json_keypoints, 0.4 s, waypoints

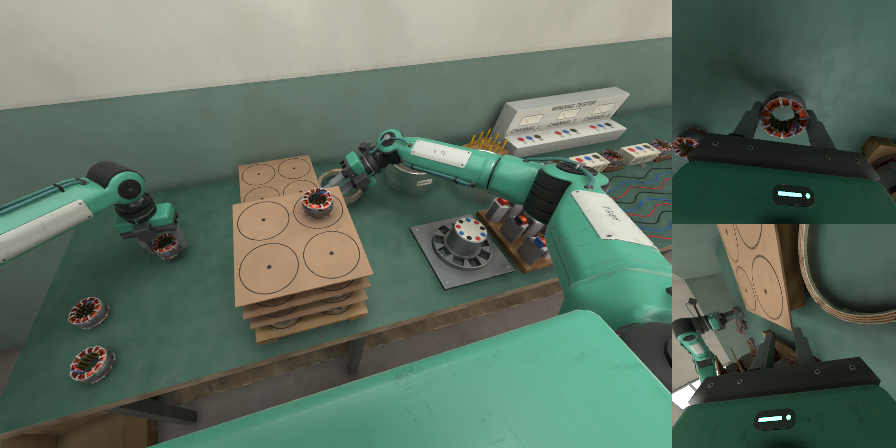R 675 -156 81, 0 82 -57, 0 -57 -82, 28. L 628 283 51, -1 0 -100, 0 -100 0, 63. Base. Head -16 50. Camera 131 -20 612, 62 -17 -77, -27 -96 0
{"right": {"points": [675.4, -254.9, 149.4, 674.8, -142.6, 100.8, 674.7, -170.1, 61.2]}, "left": {"points": [629.2, 283.4, 171.4, 627.7, 241.9, 51.4, 628.1, 325.0, 51.4]}, "base": [0.0, 0.0, 0.000], "head": [-0.271, 0.870]}

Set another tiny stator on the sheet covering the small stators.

{"right": {"points": [675.0, -255.1, 149.7, 674.5, -142.7, 101.1, 674.4, -170.2, 61.5]}, "left": {"points": [608.4, 233.8, 300.0, 607.1, 197.6, 179.9, 607.5, 270.6, 180.1]}, "base": [0.1, 0.1, 0.000]}
